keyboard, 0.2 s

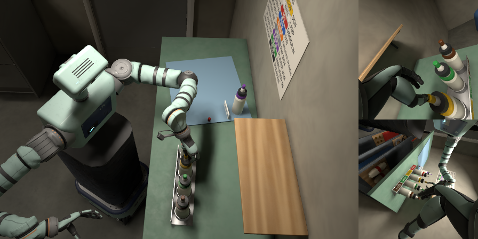R -306 1059 239, 76 53 -37, 44 0 90, 81, tips 13 -10 103, 18 89 104, 3 90 105. L 47 1068 530, 0 100 0, -73 0 68, 22, tips 12 -22 104, 20 -56 105, 5 -57 105. Base. Camera 1306, 0 83 55, 100 0 0

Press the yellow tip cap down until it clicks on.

L> f5 w1
